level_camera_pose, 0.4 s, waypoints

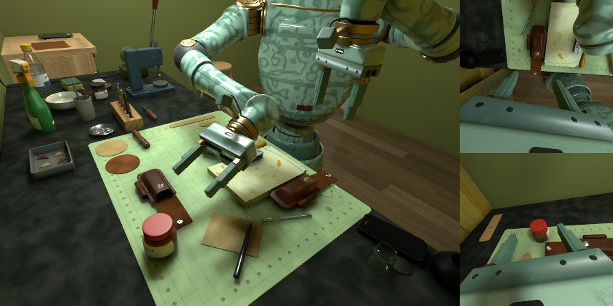R -57 303 361, -64 34 -69, -73 1 68, 82. L 217 197 474, -1 100 0, -44 0 90, 72. Camera 421, 2 56 83, 100 -3 0
R486576340436534431427501568082 L554549369499600500456500590072

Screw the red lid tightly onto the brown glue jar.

R487573342436534431427500568082 L554549368
